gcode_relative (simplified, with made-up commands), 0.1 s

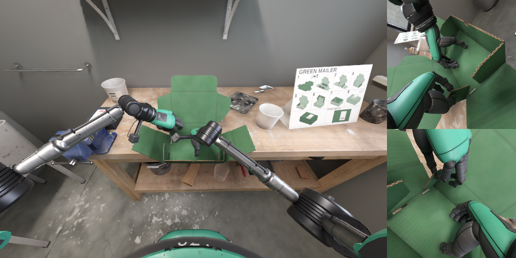R 457 -9 18, -4 5 -100, 99 15 -3, 59, tips 15 9 125, 21 84 125, 4 82 124, -12 85 122, -28 86 110. L 517 116 73, 44 11 -89, -4 99 10, 16, tips 18 -51 121, 21 -63 124, 4 -100 125, -12 -87 122, -28 -70 109. Base. Head 0 43. Camera 101 -1 503, 70 0 -71, 0 -100 0

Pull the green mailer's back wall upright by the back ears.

T1 G91 G1 X0.0 Y0.0 Z0.0 A0.0 B0.0 C0.0 S68.8
T2 G91 G1 X-7.7 Y-0.6 Z-4.8 A0.8 B-0.1 C0.5 S0.6
